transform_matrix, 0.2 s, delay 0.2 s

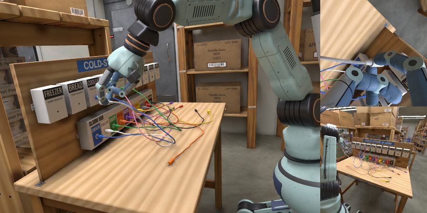R 499 400 254, 57 11 -81, 80 15 58, 17, tips 0 27 100, 11 3 142, -11 2 143. Base. Camera 166 853 371, 37 -89 -26, -93 -36 -8
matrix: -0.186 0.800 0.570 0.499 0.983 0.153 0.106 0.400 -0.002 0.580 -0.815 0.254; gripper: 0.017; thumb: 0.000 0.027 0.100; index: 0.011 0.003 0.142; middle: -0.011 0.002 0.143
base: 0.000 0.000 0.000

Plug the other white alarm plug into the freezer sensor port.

matrix: -0.011 0.815 0.579 0.505 1.000 0.009 0.006 0.402 -0.001 0.579 -0.815 0.243; gripper: 0.002; index: -0.004 0.000 0.134; middle: 0.004 0.000 0.135
